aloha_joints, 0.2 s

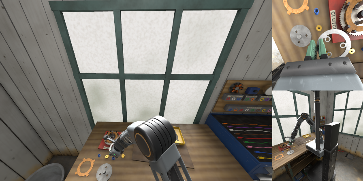R joints -38 32 115 65 23 75, 391 347 95, 5 50 -87, 100 -9 1, 11. Torso joints 574. Base. Camera 31 170 771, 89 3 -46, 4 -100 0
[-0.669, 0.565, 2.010, 1.128, 0.406, 1.307, 0.12, 0.574, 0.000, 0.000, 0.000]

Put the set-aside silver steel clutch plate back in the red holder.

[-0.652, 0.635, 1.791, 0.884, 0.501, 1.561, 0.00, 0.574, 0.000, 0.000, 0.000]
